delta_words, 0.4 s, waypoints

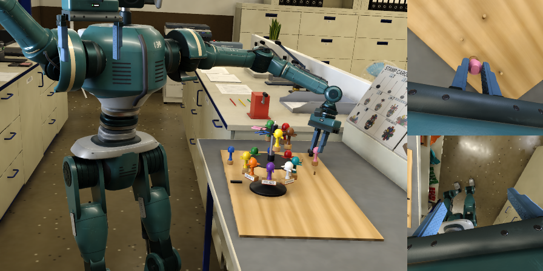R -239 141 1002, 0 100 0, -80 0 -60, 110. L 451 527 1594, -21 97 -15, -59 0 80, 23. Base. Camera 621, 2 30 95, 100 -5 0

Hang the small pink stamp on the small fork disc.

R right 0 L left 117 up 96 near 43 tipaway 0 close 22 B500500500
